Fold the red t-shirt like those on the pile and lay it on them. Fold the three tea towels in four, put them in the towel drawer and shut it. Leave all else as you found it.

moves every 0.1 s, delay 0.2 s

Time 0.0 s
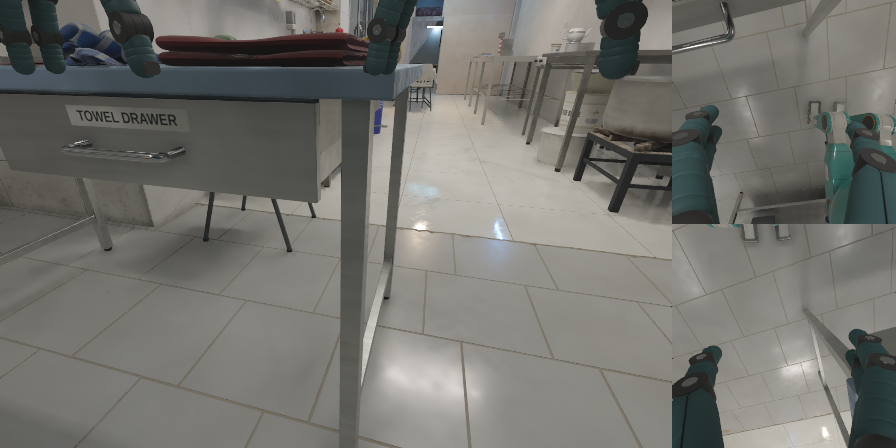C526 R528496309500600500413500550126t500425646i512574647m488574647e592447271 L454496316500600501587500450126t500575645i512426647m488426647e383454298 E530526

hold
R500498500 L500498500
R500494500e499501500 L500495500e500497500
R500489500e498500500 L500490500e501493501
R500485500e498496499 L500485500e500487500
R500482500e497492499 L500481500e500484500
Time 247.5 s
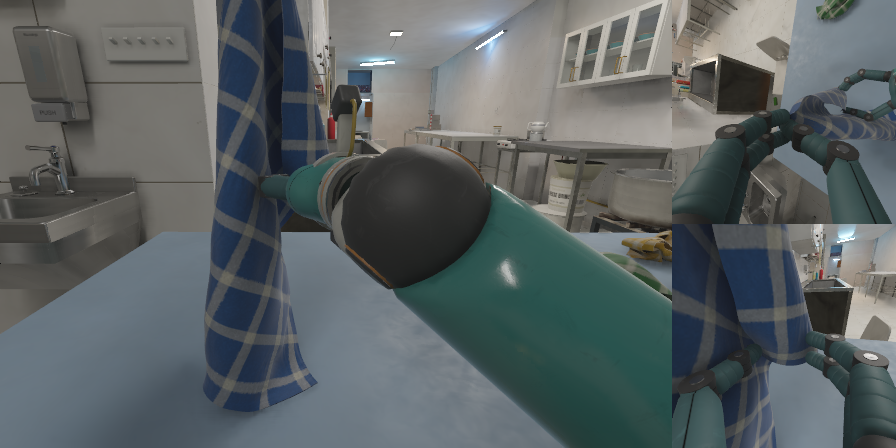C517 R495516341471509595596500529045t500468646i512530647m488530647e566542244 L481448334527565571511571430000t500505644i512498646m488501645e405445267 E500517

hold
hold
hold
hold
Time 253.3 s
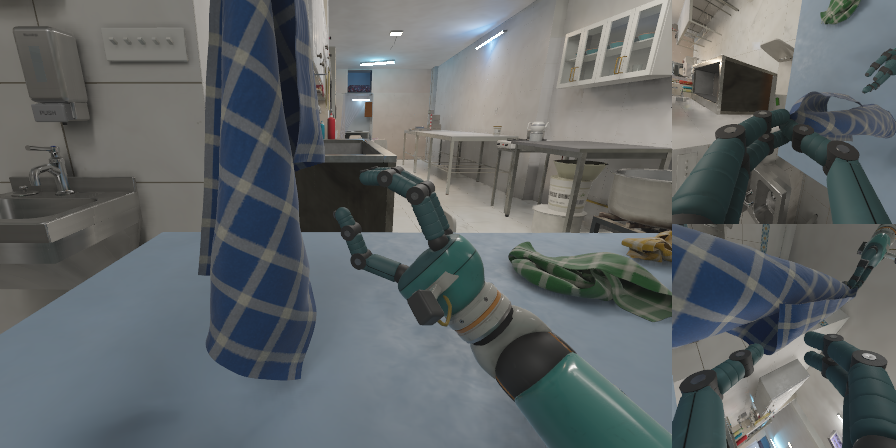C517 R509519334431439540552421469041t500470646i512528647m488529647e556547236 L481437334527565571511571430000t500505644i512498646m488501645e408440266 E500517

hold
hold
hold
R495497499
R491494499
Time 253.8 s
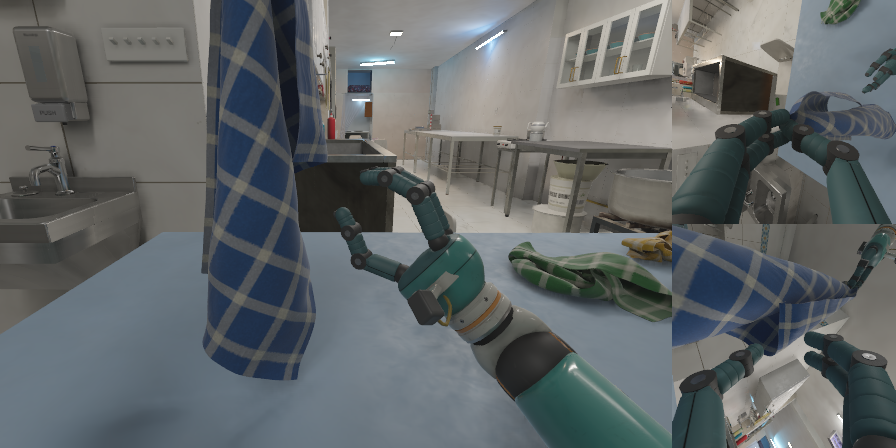C517 R509519334431439540552420469041t500470646i512528647m488529647e556547236 L481437334527565571511571430000t500505644i512498646m488501645e408440266 E500517

R489493499
R489493499
R489493499
R489493499e490500498
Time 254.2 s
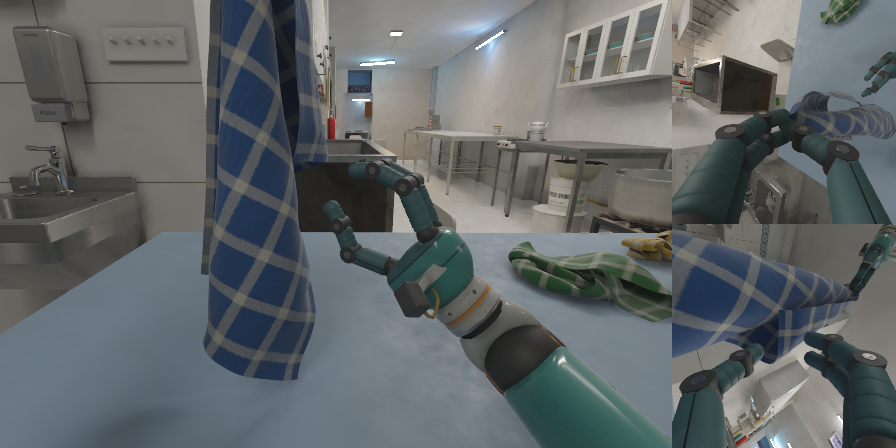C517 R506517333431439540552420469041t500470646i512528647m488529647e555547235 L481437334527565571511571430000t500505644i512498646m488501645e408440266 E500517

R489493499e490500499
R490493500t500501500i500499500m500499500
R491492501
R493493503
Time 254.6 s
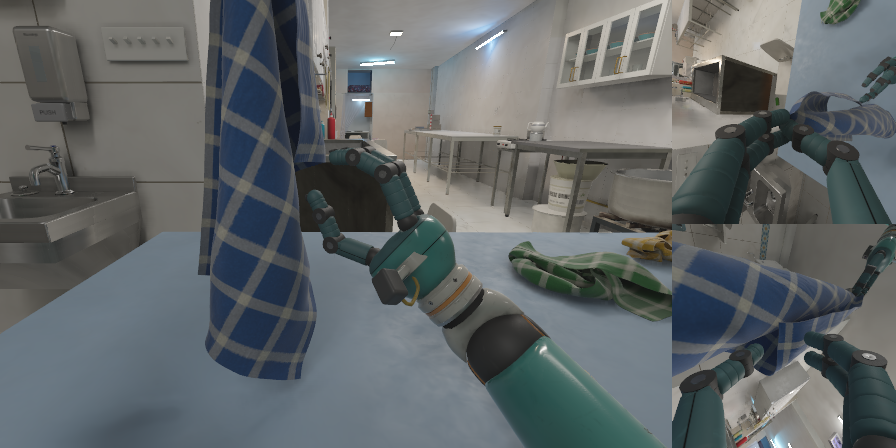C517 R501513333431439540552420470041t500470646i512528647m488529647e551547235 L481437334527565571511571430000t500505644i512498646m488501645e408440267 E500517

R494494504t500501500m500499500
R494494504t500501500i500499500
R494494503m500499500
R494493503t500501500
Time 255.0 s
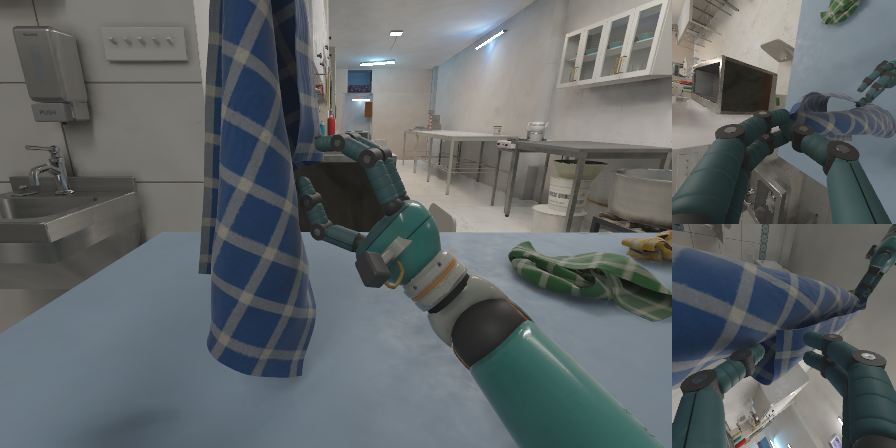C517 R498510334431439540552420470039t500471646i512528647m488528647e550546236 L481437334527565571511571430000t500505644i512498646m488501645e408439267 E500517

R494493504m500499500
R493494504t500501500i500499500
R493494503m500499500
R494494503
